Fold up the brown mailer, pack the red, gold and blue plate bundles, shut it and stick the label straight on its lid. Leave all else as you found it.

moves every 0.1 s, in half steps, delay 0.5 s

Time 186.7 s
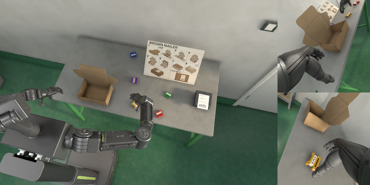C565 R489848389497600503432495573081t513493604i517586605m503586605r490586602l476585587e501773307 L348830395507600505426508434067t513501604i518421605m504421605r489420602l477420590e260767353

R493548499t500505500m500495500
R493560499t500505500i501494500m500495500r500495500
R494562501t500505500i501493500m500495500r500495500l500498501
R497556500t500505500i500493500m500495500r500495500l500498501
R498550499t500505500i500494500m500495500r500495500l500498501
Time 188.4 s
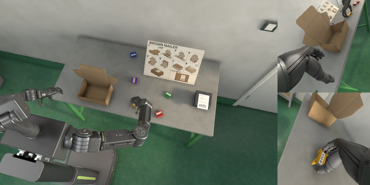C565 R488863390497600503432496573046t513506604i518562605m503567605r490567602l477570592e496782311 L348830395507600505426508434067t513501604i518421605m504421605r489420602l477420590e260767353

Ri500496500r500501500l500495500
Ri500496500l500495500
R501500498500500500500t500503500i500499500r500499500l501496500
Rt500508500i500499499m500498499
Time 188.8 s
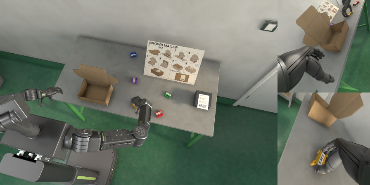C565 R488863390497600503432496573041t513506604i518557605m503562605r489562602l476563592e496782311 L348830395507600505426508434067t513501604i518421605m504421605r489420602l477420590e260767353

hold
Ri500497499m500498500l500499500
hold
Rr500498499
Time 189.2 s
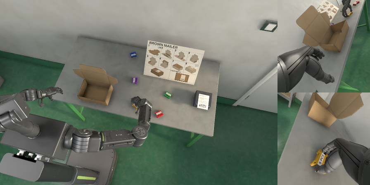C565 R488863390497600503432496573041t513506604i518555606m503563605r490563603l476557592e496782311 L348830395507600505426508434067t513501604i518421605m504421605r489420602l477420590e260767353

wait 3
Rt500515499i500493499m500496499
Rt500523497i500489497m500494498r500498500
Rt500525496
Rt500525496i499488497m501493499r500497500l500498500
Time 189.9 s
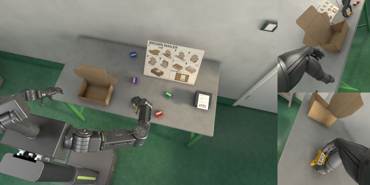C565 R489863390497600502432496573038t513508604i518554605m503562605r490562602l477555592e496782311 L348830395507600505426508434067t513501604i518421605m504421605r489420602l477420590e260767353

hold
Ri499488496
Rm500493498r500496499
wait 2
R498480499
R497448497502500501500
R487418500501500498500
R468402505500502497500
R439404512495504493500
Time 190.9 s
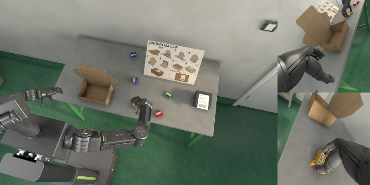C565 R488863390497600502432496573037t513508604i517554605m503561605r489561602l477553592e496782311 L348830395507600505426508434067t513501604i518421605m504421605r489420602l477420590e260767353

R409416519492506491500
R387430524490508490500
R376438522490510487500
R370442510493516489500
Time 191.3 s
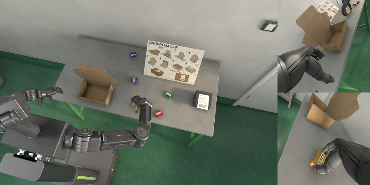C565 R488857390497600503432496573037t513508604i517554605m503561605r489561602l477553592e498778309 L348830396506600505426508434067t513501604i518421605m504421605r489420602l477420590e260767353

R370442491498520493500
R377448464503528500500
R390456433511534506500 L500498497
R410466405515538513500
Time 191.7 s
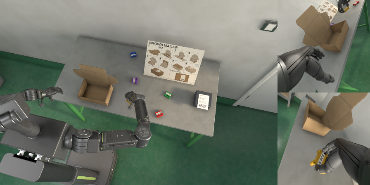C565 R476843392502600499433502575037t513508604i517554605m503561605r489561602l477553592e501771309 L348830395506600505426508434067t513501604i518421605m504421605r489420602l477420590e260767353

R428474386520540519500
R448482400520532519500
R469488433
R484492469506510508500
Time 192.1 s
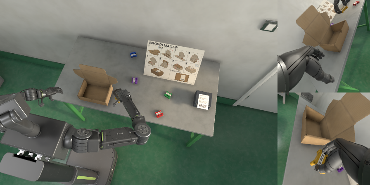C565 R456835392507600496441507581037t513508604i517554605m503561605r489561602l477553592e501771312 L348830396507600505426508434067t513501604i518421605m504421605r489420602l477420590e260767353

hold
hold
hold
R499500502500498500500
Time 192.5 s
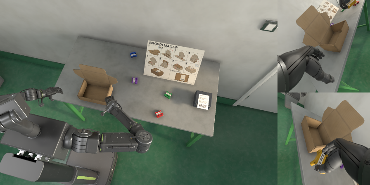C565 R443830375499600506460494592037t513508604i517554605m503561605r489561602l477553592e503768298 L348829395507600505426508434067t513501604i518421605m504421605r489420602l477420590e260767353

R494500523500486500500
R488500550498472499500
R480498569498460499500e491520570
R476498576498456499500e488518581
